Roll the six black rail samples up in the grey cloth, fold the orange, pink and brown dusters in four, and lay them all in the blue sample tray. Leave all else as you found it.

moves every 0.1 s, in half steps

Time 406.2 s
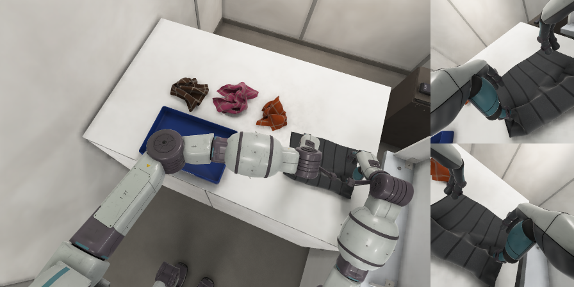C569 R627742310499600500533501594062t521517653i530600655m506599654e578737193 L580741329500600500459500409062t521483653i530401654m506400654e453685316

R514496511500508498500 L497496518
R506498503
hold
hold
hold
Lt500503501i499495501m500506498
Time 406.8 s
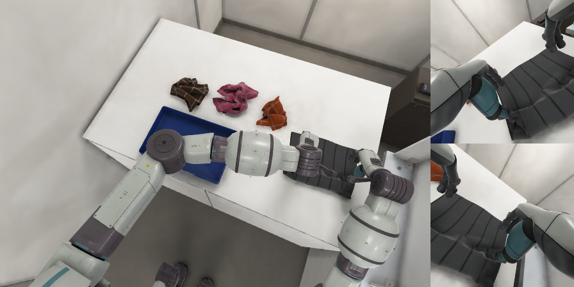C569 R628741311500600500535500594062t521517653i530600655m506599654e578736194 L580741331500600500461500408062t521483653i530401654m506400654e453684316

Lt500512502i497485502m500522487
Lt500522501i494480501m501538465
Lt500526498i493476497m503538449
Lt500519497i495484497m501521456
Li497490497m501508478
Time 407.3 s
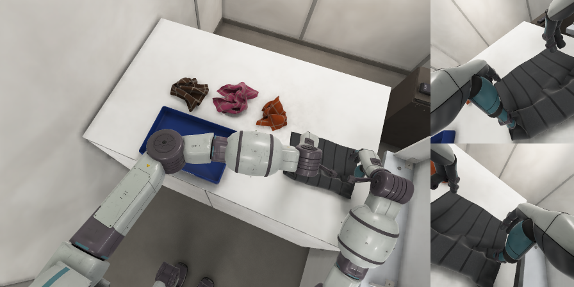C569 R628741311500600500535500594062t521517653i530600655m506599654e578736194 L580741331500600500461500408081t521510653i523374654m508444604e453684316

Lm501502490
Lm501501495
hold
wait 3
Rt500499500i499502500m500499500
Rt500492501i497510501m500485494
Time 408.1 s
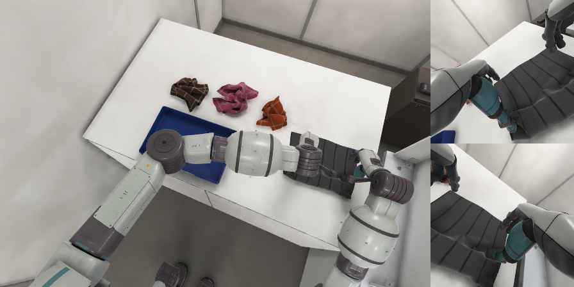C569 R628741311500600500535500594062t521517653i530600655m506599654e578736194 L580741331500600500461500408086t521514652i522371653m509446593e453684316

Rt500481501i495520501m501468475
Rt500477500i493522499m502461453
Rt500478498i494519497m502471452
Rt500486497i496511497m502487465
Rt500493498m501496484
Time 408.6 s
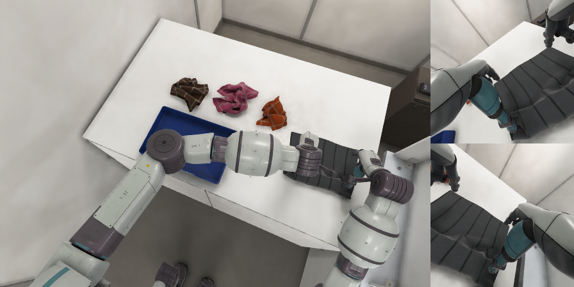C569 R628741311500600500535500594082t521489653i522628653m508555600e578736194 L580741331500600500461500408086t521514652i522371653m509446593e453684316

Rm500499493
Rm500500497
hold
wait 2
R502500502t500505502i500494502 L501500504t500495502i500505502
R503502507t500510502i500490502 L502502509t500492501i500511502
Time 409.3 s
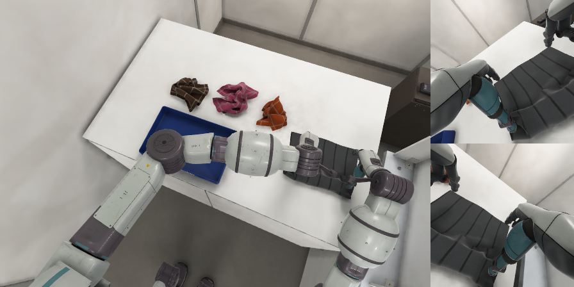C569 R628741311500600500535500594085t521487652i521629653m509554593e578736194 L580741331500600500461500408085t521514652i522371653m509446593e453684316

R504504513t500513501i500487501 L506504513t500489501i500514502
R505504517t500513500i500488500 L506504513t500488500i500513500
R507504520t500510500i500490500 L507504516i499510500
R507504518t500509500i500490500 L507504518t500495499i499510500
R505506517t500510500i500489500 L507504516t500498498i500511500
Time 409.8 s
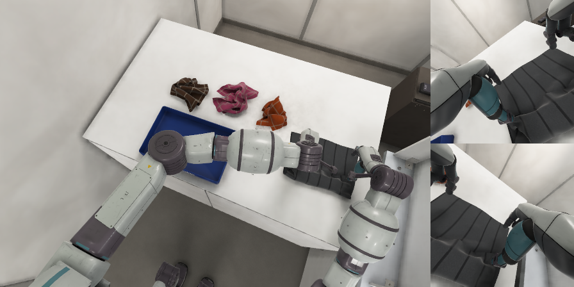C569 R630742315500600500535500594056t521505653i522609655m509554593e578734198 L581742335500600500461500408059t522498654i521391655m509446593e455685315

R505504517t500511500i500489500 L505504515t500495500i500511500
R507504518t500511500i500489500 L505504515t500492500i500510500
R507502518t500510500i500489500 L507504518t500489500i500510500
R507504518t500509500i501489500 L507504518t500489500i501511500
R507506518t500509500i501489500 L507504518t500489500i501511500
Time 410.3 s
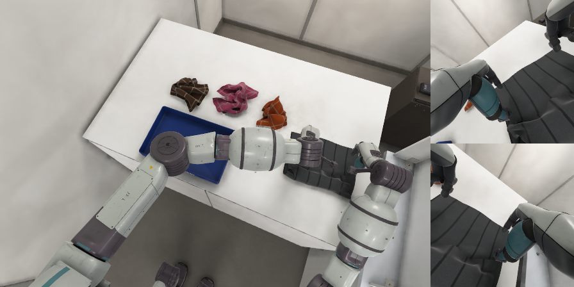C569 R631743320500600500535501594032t521520653i522592655m509554593e577733202 L583743339500600500461500408040t522487653i522407655m509446593e456685314

R507504518t500509500i501489500 L505504517t500489500i502511500e509496498
R507504518t500510500i500495500 L505504517t500490500i501506500e504492499
R505504517t500505500 L507504518t500490500i501504500
R505506517t501507498i501491498m500500499 L507506518t500490500i500502500
R507504520t500500499i500499500m499500500 L507504516t500498499i500504499m500500499
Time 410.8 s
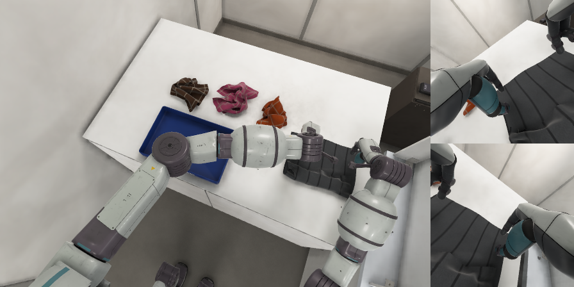C569 R633745324500600500535501594016t521532653i523582654m509554593e577731206 L585744343500600500461500408020t522472653i523418655m509446593e458684313

R507504518t500503500i500499500m500500501 L505504515t501488497i502515496m500500497
R507504518t500506499i500496499m500500499 L505504515t500499500i499500500m499500500
R507504518t502518496i503483495m501500496 L505506517t499498501i499496501m500500501
R507504518t500499501i500501501m500500499 L507504518t499500501
R505504517t500500501i500502501 L507504518t500491498i501508498m500500498
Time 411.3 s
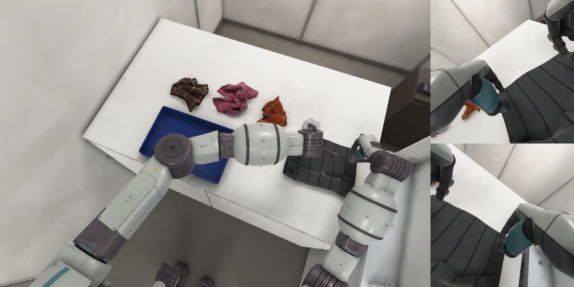C569 R635746328500600500535501594000t523543651i525570652m509554590e577728211 L586745347500600500461500408014t521467653i523420654m509446593e460685311

R505504517t499491503i498511503m500500503 L507504516t500498500i500499500m499500500
R507504518i499505501 L507504516
R507504518m500500501 L507504516m500500501
R507504518 L505504517
R505504515 L504504513
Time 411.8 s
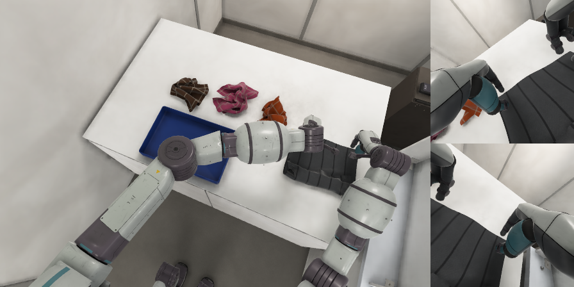C569 R636747333500600500535500594012t522535654i523581655m509554593e576726215 L588746351500600500461500408012t521465653i523419655m508446593e463685310

R504502511 L504502511
hold
hold
hold
hold
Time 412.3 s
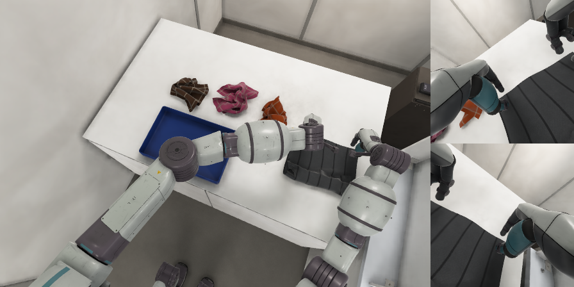C569 R637747334500600500535500594012t522535654i523581655m509554593e576725216 L588747353500600500461500408012t521465653i523419655m508446593e463685309

hold
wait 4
R500506500 L500506500
R500512502 L502512502
R500520502 L502522502
R500524502 L502524502498500500500
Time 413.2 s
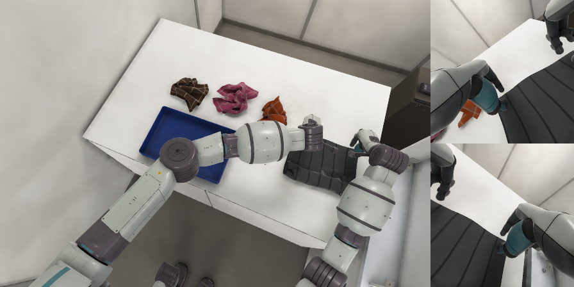C569 R637749335500600500535500594012t522535654i523581655m509554593e576726216 L589749353500600500461500408012t521465653i523419655m508446593e464686308

R500528500498500500500 L502528502e507506495
R500526502 L502526502
R500522500 L500520502500500502500
R500516500 L498516502
R500512500 L500512500500500500500
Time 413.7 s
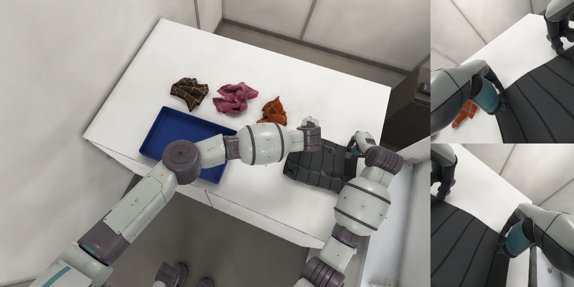C569 R637755335500600499535501594012t522535654i523581655m509554593e574727216 L589754354499600499461499408012t521465653i523419655m508446593e465688307

R500510500 L500512500
R498510500 L500508500
R500512500 L500510500
hold
R500512500498500502500
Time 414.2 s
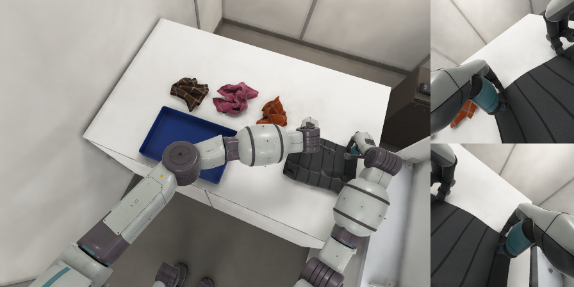C569 R637755335500600500535500594012t522535654i523581655m509554593e574728216 L589755353500600500461500408012t521465653i523419654m508446593e465689307

Ri500501500
hold
Rt499503500i500498500 Lt500498500
Rt500506500i501495500 Lt500495500i500503500
hold
Rt500506500i501494500 Lt500495500
R500512500t500505500i501493500 Lt500496500i500504500
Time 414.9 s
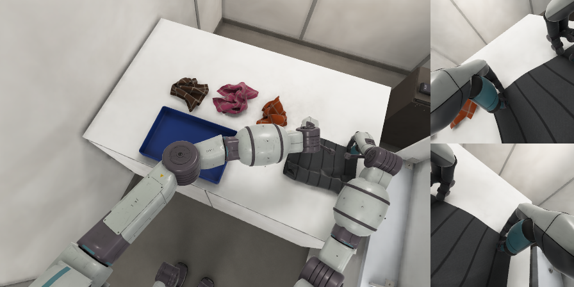C569 R637755335500600500535500594005t522542654i523579656m509554593e574728216 L589755354500600500461500408006t521460653i523420655m508446593e465689307

Rt500505500i501493500 Lt500496500
Rt500505499i501491499 L500512500t500496500i501505500
Rt499505500i501490499 Lt500496500i501506500
Rt499505500i501491499 Lt500496500
Rt500504500i501492499 Lt500496500i501507500
